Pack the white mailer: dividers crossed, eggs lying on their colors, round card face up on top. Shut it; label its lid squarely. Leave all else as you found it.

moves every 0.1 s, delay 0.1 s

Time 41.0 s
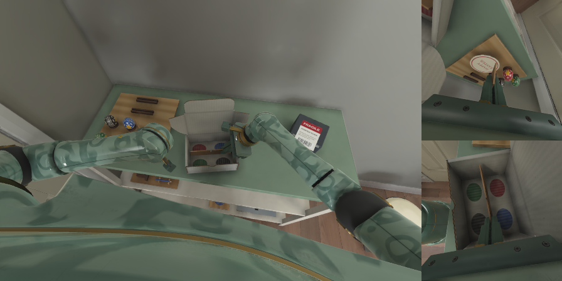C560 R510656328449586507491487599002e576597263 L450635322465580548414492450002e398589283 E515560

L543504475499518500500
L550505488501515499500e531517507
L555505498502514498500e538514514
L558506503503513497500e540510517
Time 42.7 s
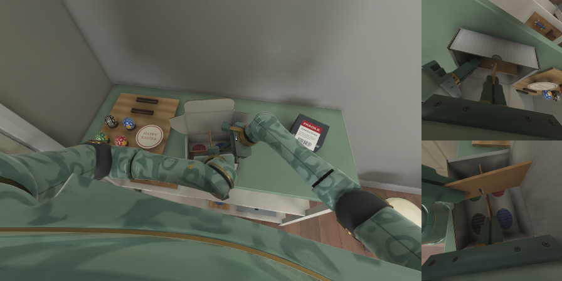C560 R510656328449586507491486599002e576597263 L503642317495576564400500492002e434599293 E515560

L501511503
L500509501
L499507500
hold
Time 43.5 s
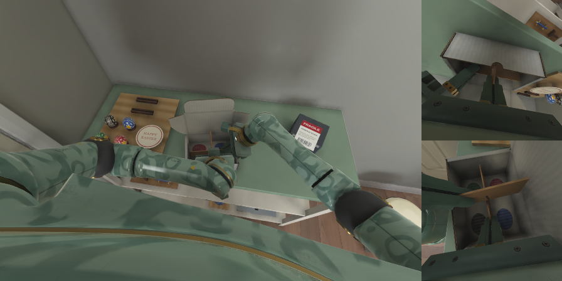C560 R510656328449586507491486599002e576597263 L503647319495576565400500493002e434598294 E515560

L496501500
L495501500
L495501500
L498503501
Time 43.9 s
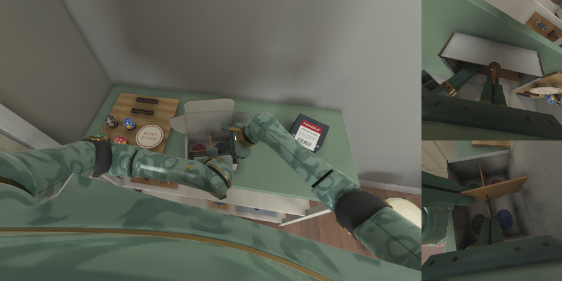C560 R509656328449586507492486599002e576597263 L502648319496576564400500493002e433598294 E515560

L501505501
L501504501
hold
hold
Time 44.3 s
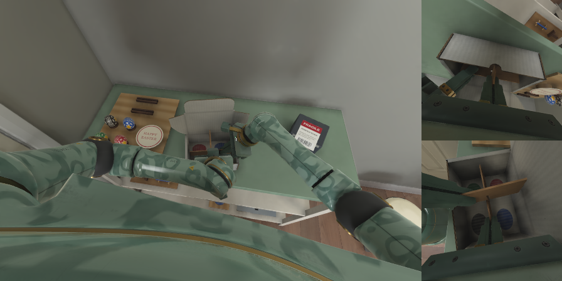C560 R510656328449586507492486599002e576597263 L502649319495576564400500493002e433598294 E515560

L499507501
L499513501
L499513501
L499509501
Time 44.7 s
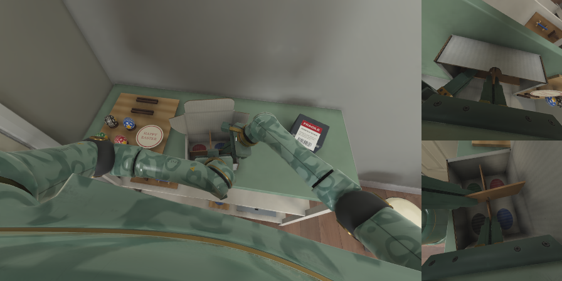C560 R510656328449586507492486599002e576597263 L502651319495576565400500493002e434598294 E515560

L499505500
R501499501 L499502498
R500498501 L499502497499500501500
R500498502
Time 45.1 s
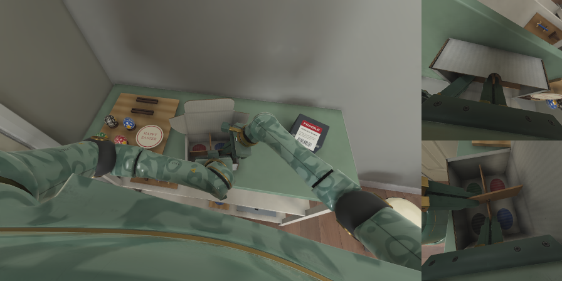C560 R510657328449586507491487599002e576597263 L502653320495576565400500493002e434598294 E515560

R500498503 L500502496
L500502495
R501497503 L500501495
R500497503 L500501496
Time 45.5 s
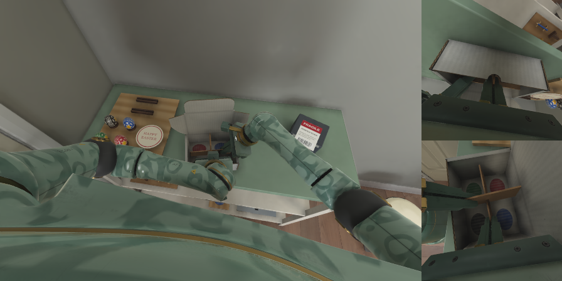C560 R510657328449586506491487599002e576597263 L502654319495576565400499493002e435599294 E515560

R500498502 L500504499
R500498500 L500505502
R500497499501501501500 L500505502
hold
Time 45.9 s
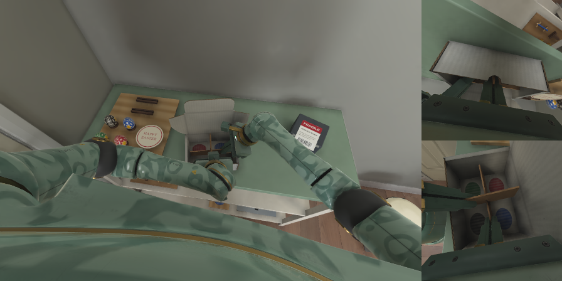C560 R510657328450586507491487599002e576597263 L503654319495576565400499493002e435599294 E515560

hold
hold
L498499500
L497496499
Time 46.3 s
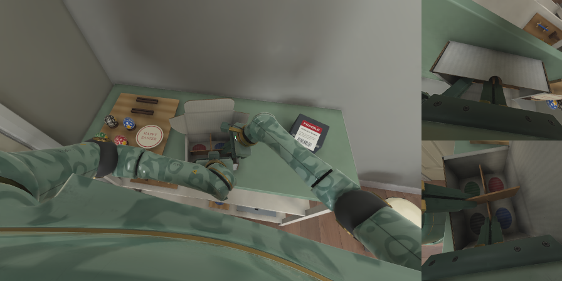C560 R510657328450586509492486599002e576597263 L503654319495576565400499493002e435599294 E515560

L496498499
L496501500
R501500498 L497501501
L499501502
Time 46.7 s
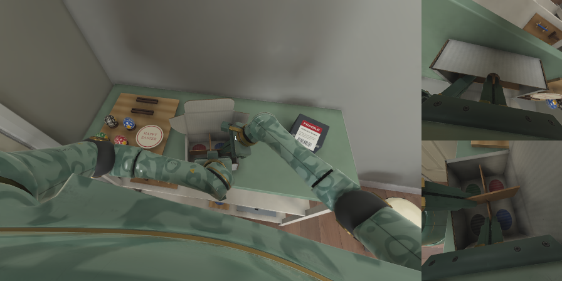C560 R509656328449586508492486599002e576597263 L502653319496576564400500494002e434598294 E515560

R502499498 L501501503
L502501502
L503501501
R500499499 L503501500
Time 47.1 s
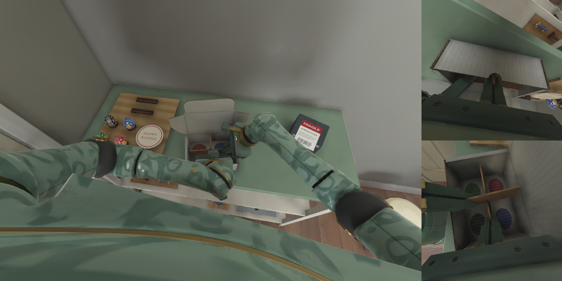C560 R510656328449586509493486599002e576597263 L503653319494577564400499493002e435598294 E515560

R499498500 L501501499
L498501498
L497501497
L497501498
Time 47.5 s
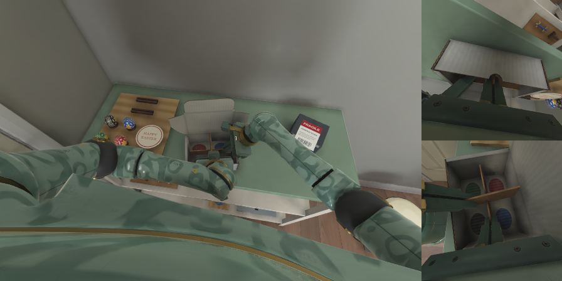C560 R510656328449586508492486599002e576597263 L503653319494576565400499493002e435599293 E515560

L498504500
R501499500 L500506501
L500506501
hold
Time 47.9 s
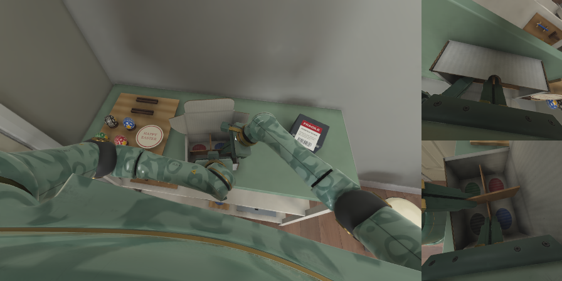C560 R510657328450586508492486599002e576597263 L503654319495576565400499493002e435599294 E515560

hold
R499495498 L498502500499500499500
R499493498 L498501500499500498500e497497505
hold
L498502500
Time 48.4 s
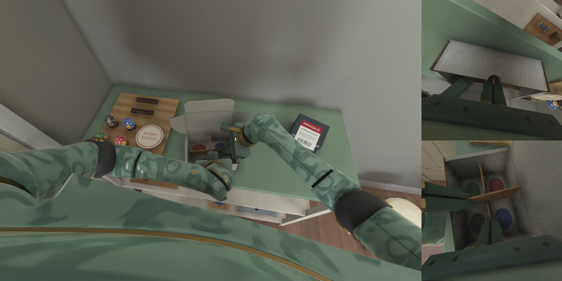C560 R510656328450586509492486599002e576597263 L503654319496576565400501493002e434598294 E515560

hold
L498503500
hold
L497504501
L498505501
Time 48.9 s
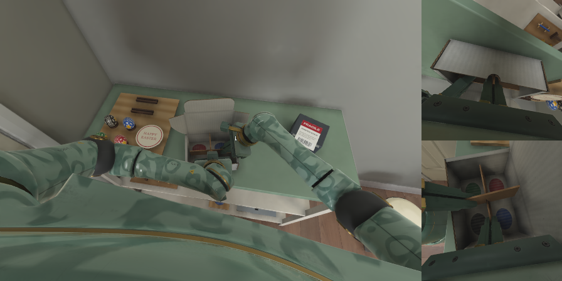C560 R510656328450586508492486599002e576597263 L502653319497576565400501493002e434598294 E515560

L499506501
hold
hold
hold
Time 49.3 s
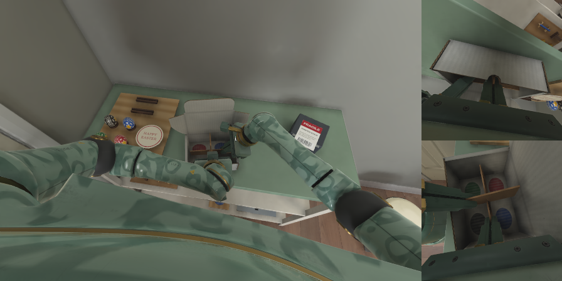C560 R510656328451587509492486599002e576597263 L502654319497576565400501493002e434598294 E515560

R500496499 L498503501
R500497499 L498502501
R500498499 L498502500
L497502500
hold
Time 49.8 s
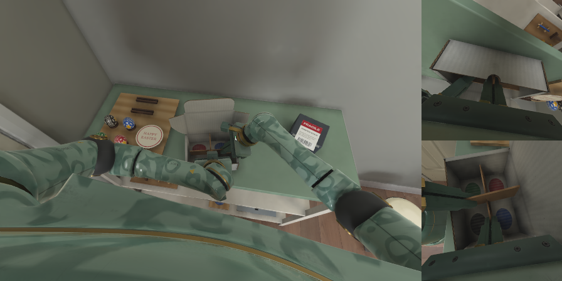C560 R510656328450586508492486599002e576597263 L502654319497576565400501493002e434598295 E515560

hold
L497502501
hold
hold
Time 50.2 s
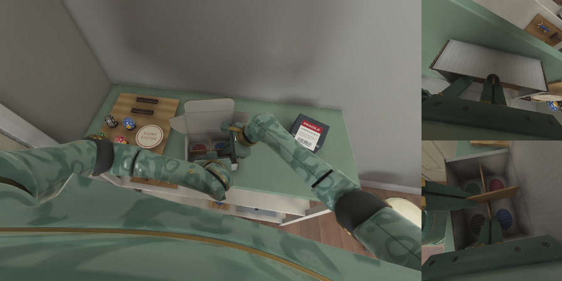C560 R509656328449586508492486599002e576597263 L502654319497576565400501494002e433598295 E515560

L497502500
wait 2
L499502501
L501502501499499500500
L501502501
L500502500
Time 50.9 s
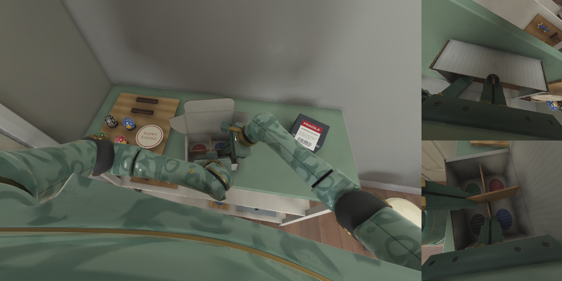C560 R510656328449586508492486599002e576597263 L502654319497576565400501493002e434598295 E515560

R500497500
L499502499
hold
R500498500
hold
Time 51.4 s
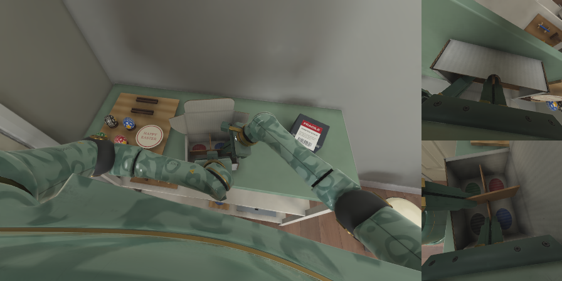C560 R510656328450586508492486599002e576597263 L502654319497576565400502493002e434598294 E515560

L500502498
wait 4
L500500499
hold
L500500498
hold
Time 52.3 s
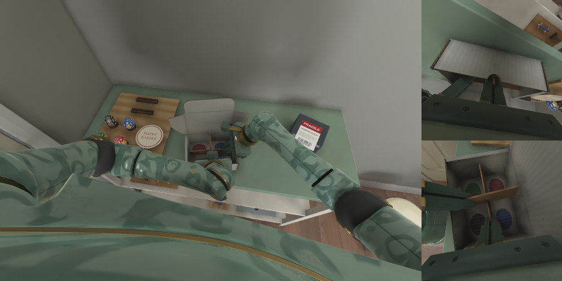C560 R510656328449586508492486599002e576597263 L502653319496576565400501493002e434598294 E515560

R500498501
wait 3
R500499500
L500501499
R500499499 L500501500
hold
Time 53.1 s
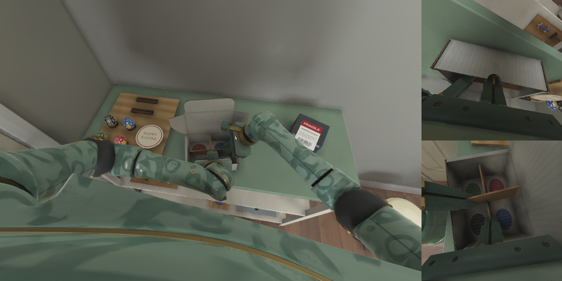C560 R510656328449586508491486599002e576597263 L502653319496576565400501493002e434598294 E515560

L499501500
L499502500
L499504500
L500505501
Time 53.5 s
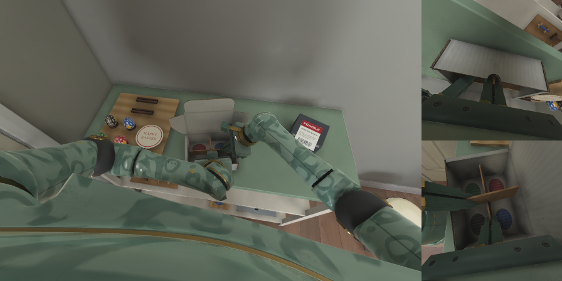C560 R510656328449586508492486599002e576597263 L502653319497576565400502493002e434598294 E515560

hold
L499503500
hold
hold
R500496499 L499500500
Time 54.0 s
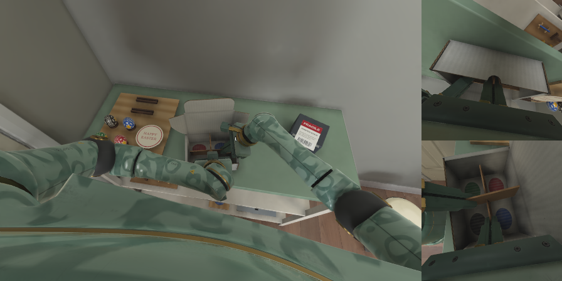C560 R510657328450586508492486599002e576597263 L503654319497576565400502493002e434598294 E515560

L499498500
L499499500
L498500500
hold
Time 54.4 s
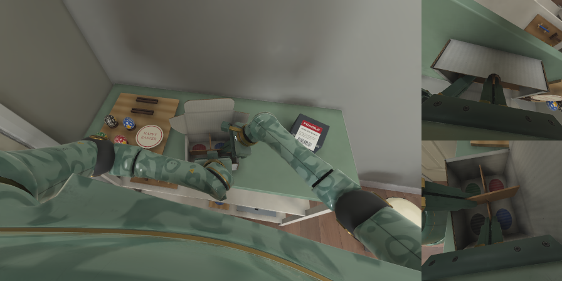C560 R510656328449586508492486599002e576597263 L502653319497576564400502493002e434598294 E515560

L498501500
L498501500
L497501500
hold
L497501500
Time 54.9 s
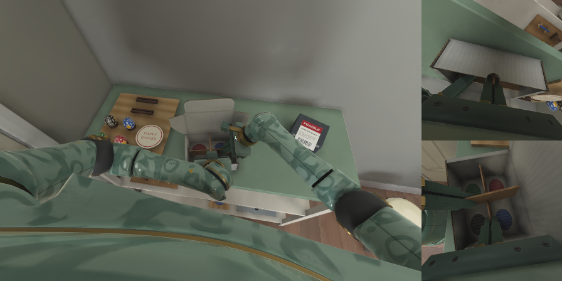C560 R509656328449586508492486599002e576597263 L502653319497576564400502494002e433598295 E515560

hold
hold
L500499500
L501498500
L502498500
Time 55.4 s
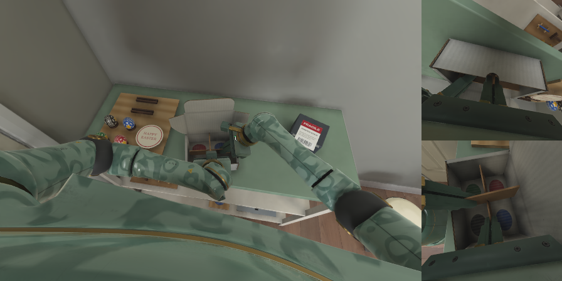C560 R509656328449585508492486599002e576597263 L502653319497577564400502494002e433598295 E515560

L501499499
L500500499
L500502500
L500504500
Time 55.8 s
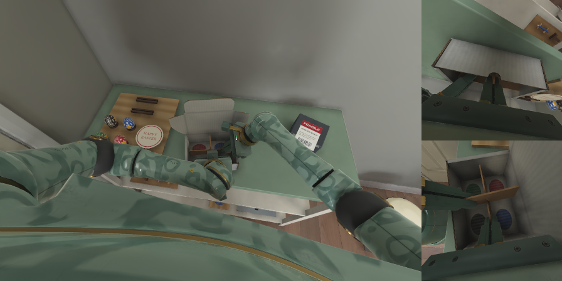C560 R510656328449585508492486599002e576597263 L502653319497577564400501493002e433598294 E515560

L499505501
hold
L499503500
hold
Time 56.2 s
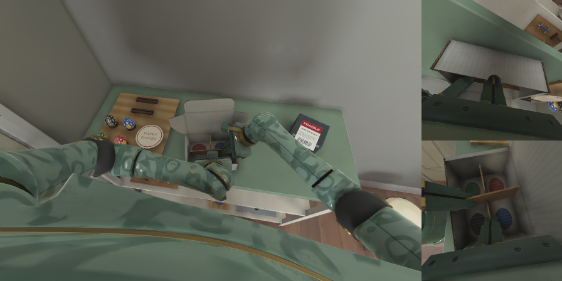C560 R510657328450586508492486599002e576597263 L503654319497576565400502493002e434598294 E515560

hold
L498500500
L497499500
L497499500
L497501500
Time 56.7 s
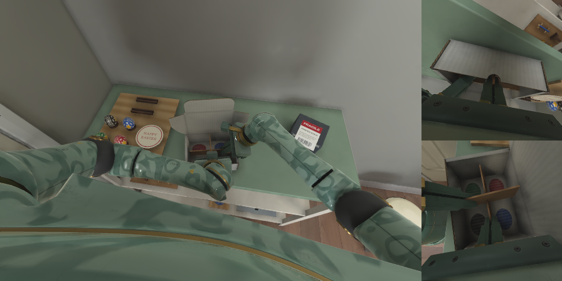C560 R510656328449586508492486599002e576597263 L502653319497576565400502493002e433598294 E515560

L498502501
L498504501
L499505501
R501498499 L499505501
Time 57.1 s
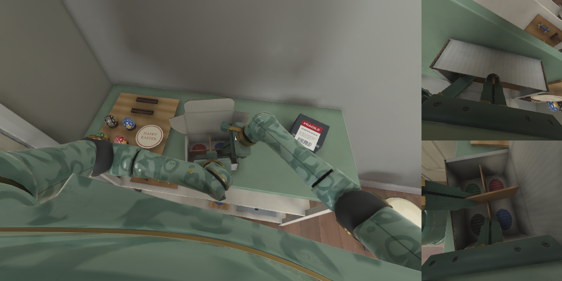C560 R510656328449586508492486599002e576597263 L502653319497576565400502494002e433598294 E515560

L498505501
L498505501
hold
hold
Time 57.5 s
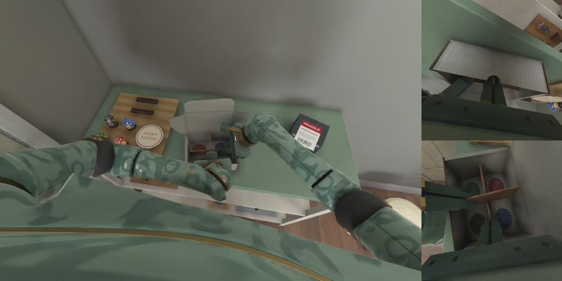C560 R510657328450586509492486599002e576597263 L502654319497576565400502493002e433598294 E515560

L498499500
L499494499
hold
hold
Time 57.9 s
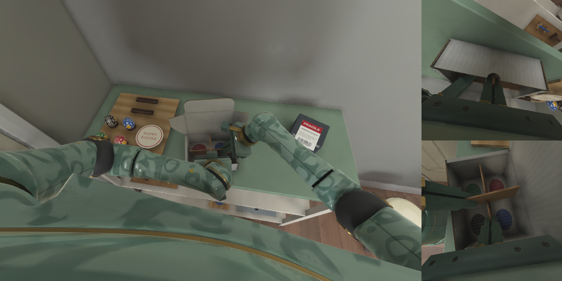C560 R510656328449585508492486599002e576597263 L502653319497577564400502493002e433598294 E515560

L499501500
L499502500
L499504501
L499506501
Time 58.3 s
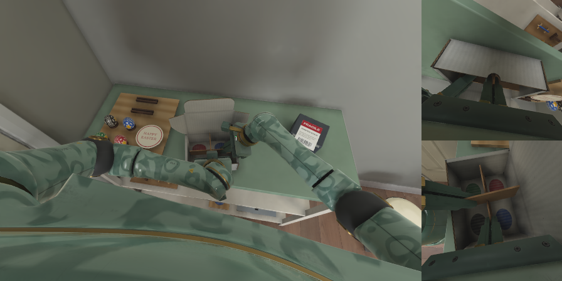C560 R510656328449586508492486599002e576597263 L502653319497577564400502493002e433598294 E515560

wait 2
L498503501
hold
L498502501
L498498500
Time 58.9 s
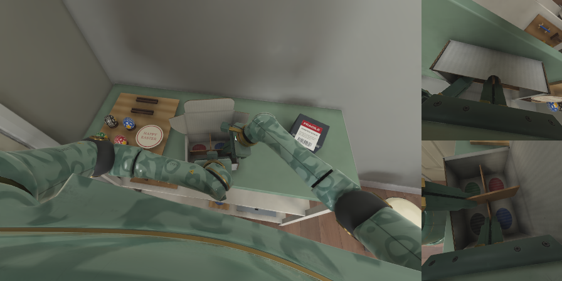C560 R510657328450586509492486599002e576597263 L502654319497576565400502493002e433598294 E515560

L499493499
L499493499
L498496500
hold
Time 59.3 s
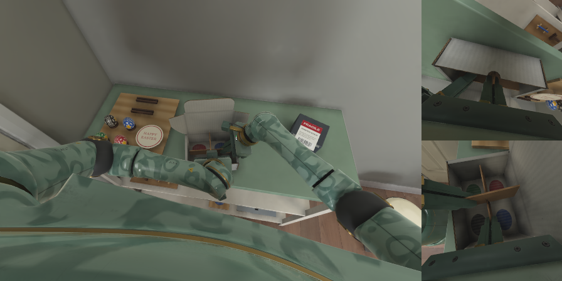C560 R509655328448585508492486599002e576597263 L502652319497577564400502493002e433598294 E515560

hold
hold
L501500500
L502502500
L501503500e505499501
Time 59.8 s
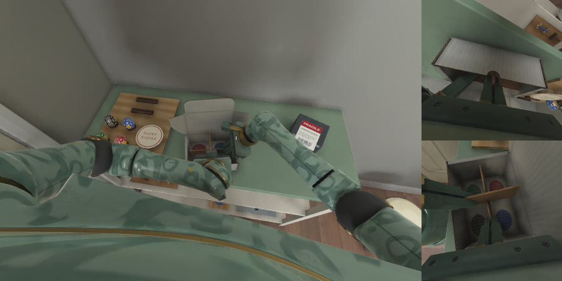C560 R510656328448585508492486599002e576597263 L502652319497577564400502493002e433598294 E515560

R500500500 L500504500
L499503499
hold
R500498501 L500501498
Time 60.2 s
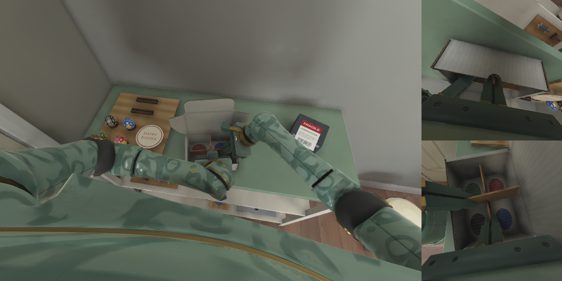C560 R510656328449586508492486599002e576597263 L502654319497576564400501493002e434598294 E515560

L500501498
hold
L500501497
R500498502
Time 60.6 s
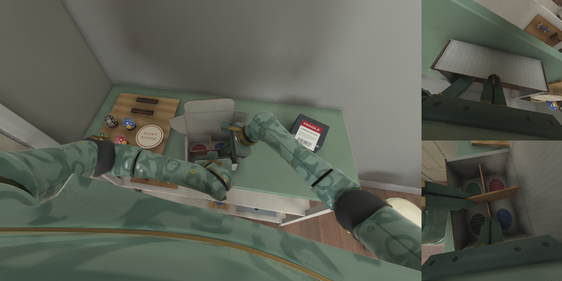C560 R510656328449586507491486599002e576597263 L502654319497576565400501493002e434598294 E515560

L500501497
hold
hold
R500498500 L500501499
L500502500
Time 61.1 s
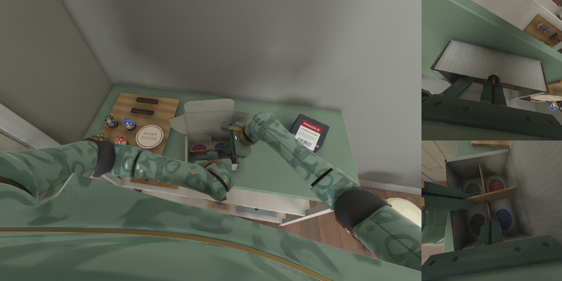C560 R510656328449586507491486599002e576597263 L502654319497576565400501493002e434598294 E515560

R500498499 L499503501
L500503501
L500503500
L500503500
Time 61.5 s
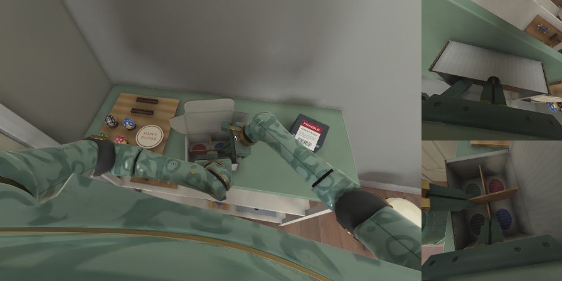C560 R510656328449586508492486599002e576597263 L502655319497577564400501493002e434598295 E515560

hold
R500499499
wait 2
R500500499499500500500 L499501500
R500500499498500500500 L499503500498500500500
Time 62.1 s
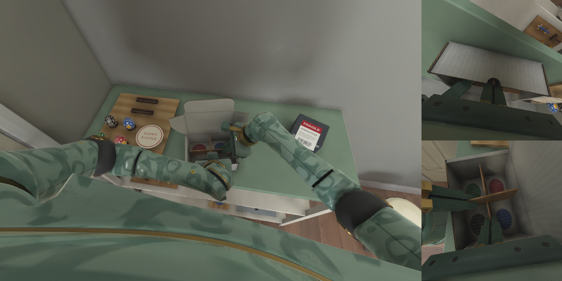C560 R510656328449586508492486599002e576597263 L502655319497577564400501493002e434598294 E515560

R500500500497500500500 L499504501497500500500
R500499500497500501500 L500505501497500500500
R500499500497499501500 L500505501496500500500
R500500499496499500500 L500506500495500500500
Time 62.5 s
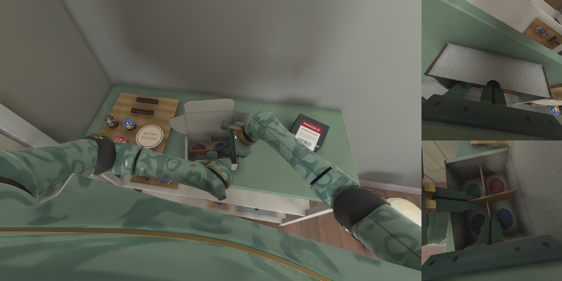C560 R510657328449586505492490599002e575597264 L502657319497579561400501493002e434597295 E515560

R500501500496500500500 L499505500495500500500
R500501500496500500500 L499505501496500500500
R500500500496500500500 L500504501496499500500
R501500500497500500500 L500503500
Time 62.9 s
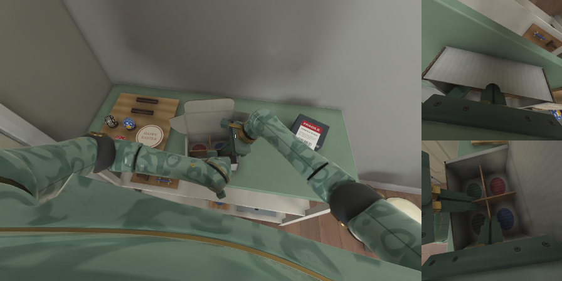C560 R510658328450586499492496600002e573595266 L502659319497583556400501493002e434597296 E515560

L500502500498500499500
hold
L500502500500500500500
hold
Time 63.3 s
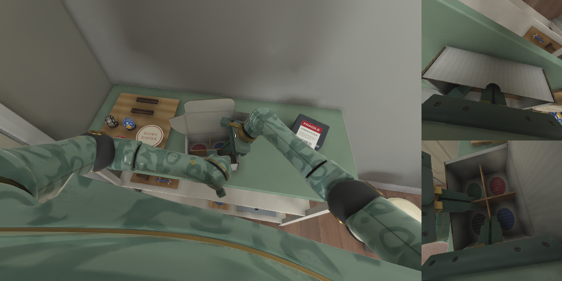C560 R510658328450586498492498600002e572595267 L502659320497584554400501493002e434596297 E515560

R500500499500500500510 L500502499500500500540
L500502500500500500540
L500501500500500500535
hold
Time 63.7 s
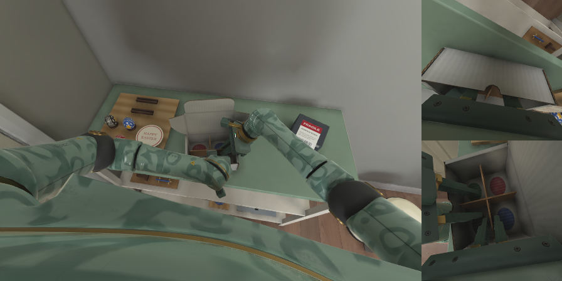C560 R510658328450586498492498600012e572595267 L502660320497584554400501493049e434596297 E515560

R500498500 L500498499
R501494500 L500494499
R503487500 L500487498
R507477499 L498478496501499500500
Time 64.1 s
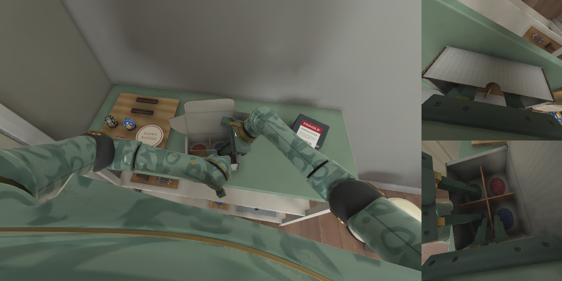C560 R510656328450586498492498600012e573595267 L502658319497584554400501493049e433596297 E515560

R511467499 L494471495502499500500
R517462497 L483471495505497501500
R523460496 L470476496509495502500
R529460497 L458482497512493502500e470500489
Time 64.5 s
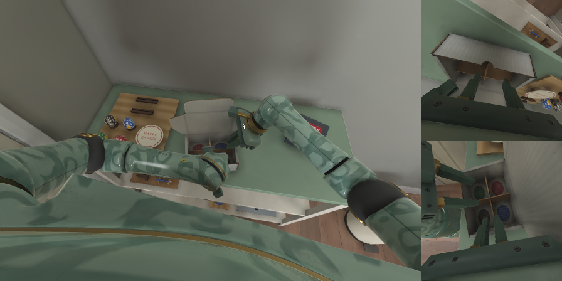C560 R516642327450586498492497600012e581592267 L497647317495581558400501490049e429596295 E515560

R533460501499499501500 L449487498513492502500
R534460507 L445492501512491502500
R535460512 L444495504510489503500
R533462514500500501500 L444498505509488503500
